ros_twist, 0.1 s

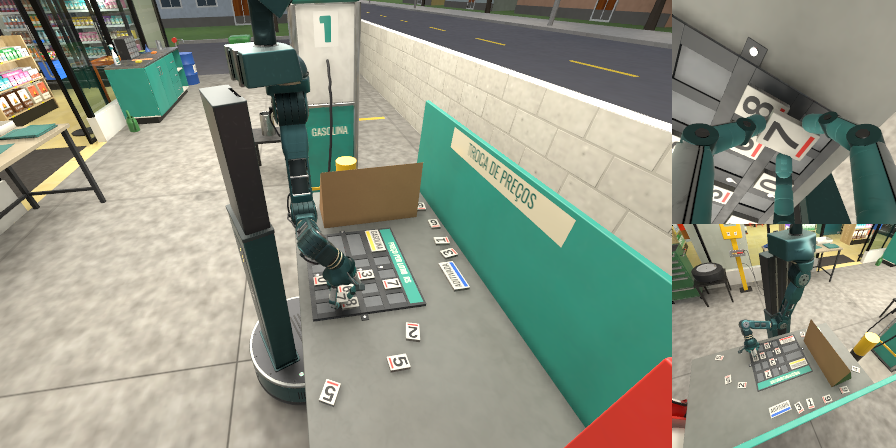R 40 -370 48, 0 1 -100, -94 33 0, 44, tips 0 -30 152, 26 15 152, -26 15 152. Base. Camera -264 -940 819, 37 71 -60, 88 -48 -2

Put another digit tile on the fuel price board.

twist: {linear: {x: -0.087, y: 0.038, z: -0.033}, angular: {x: 0.00, y: -0.01, z: -0.05}}
gripper: {position: 0.029}
thumb: {thumb_x: 0.000, thumb_y: 0.000, thumb_z: 0.000}
index: {index_x: -0.011, index_y: 0.004, index_z: -0.003}
middle: {middle_x: 0.010, middle_y: 0.004, middle_z: -0.003}
cmd_vel: {linear: {x: 0.000, y: 0.000}, angular: {z: 0.00}}
